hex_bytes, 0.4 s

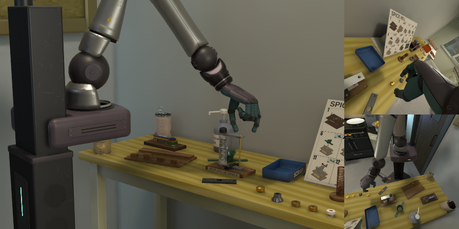R 213 334 1489, 3 100 -9, 95 -6 -30, 23, tips 15 20 125, 15 73 126, 6 43 74, -10 40 66, -21 39 59. Base. Camera 1281, 0 19 98, 100 0 0

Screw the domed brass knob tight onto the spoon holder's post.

66D9DB9F889088A94BC3A800800800800800800800800800800800800800800800800800800
